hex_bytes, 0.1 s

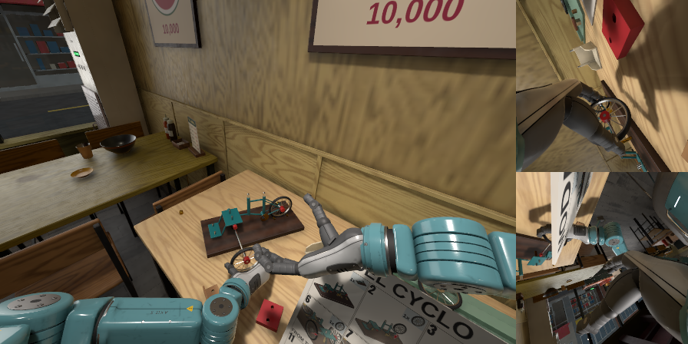R 49 282 279, -53 3 85, -68 59 -44, 96, tips 15 -16 121, 21 110 122, 4 110 123. L -32 533 388, -31 41 86, -94 -1 -34, 92, tips 15 7 124, 21 -101 126, 4 -99 126. Base. Head 5 31. Camera 602, 0 52 85, 100 0 0

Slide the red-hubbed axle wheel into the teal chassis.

8008008008008008000198008008008008008008008008007FD7F980A8147E57FF327800800800800800800800800800800800800800800
